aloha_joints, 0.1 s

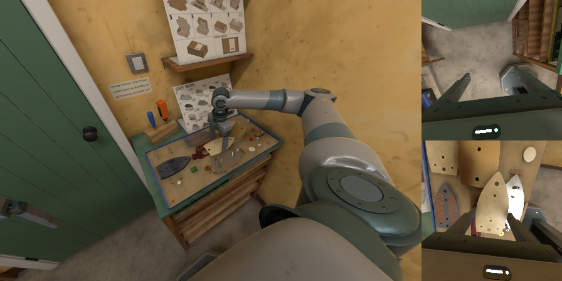R joints 76 64 -81 116 82 -89 -37, 522 -365 92, 1 0 -100, -100 2 -1, 93. L joints 74 63 -71 122 87 -98 57, 496 345 142, 0 0 -100, 0 -100 0, 128. Torso joints 732. Base. Head -34 44. Camera 122 -46 621, 59 -40 -70, -56 -83 0
[1.298, 1.103, -1.240, 2.128, 1.513, -1.707, 1.001, 1.00, 1.324, 1.114, -1.411, 2.028, 1.436, -1.556, -0.648, 0.73, 0.732, 0.000, 0.000, 0.000, -0.597, 0.774]

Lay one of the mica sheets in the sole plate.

[1.299, 1.104, -1.239, 2.130, 1.513, -1.708, 1.002, 1.00, 1.312, 1.144, -1.413, 2.088, 1.438, -1.558, -0.627, 0.69, 0.732, 0.000, 0.000, 0.000, -0.596, 0.774]
